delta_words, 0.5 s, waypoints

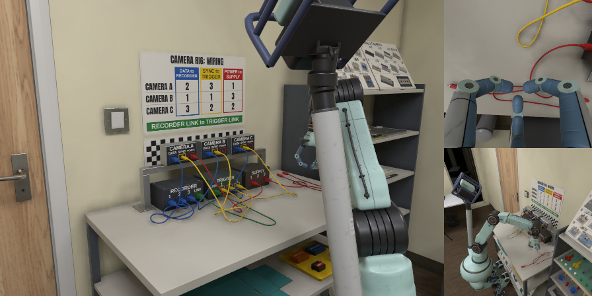R 353 345 1303, -11 99 -4, -25 2 97, 18, tips 0 -17 133, 15 9 132, -15 9 132. Base. Camera 1296, 0 20 98, 100 0 0

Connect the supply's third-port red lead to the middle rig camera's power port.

R right 34 up 1 near 10 tipnear 5 ccw 36 tipright 2t500500500i500500500m500500500 B500500500
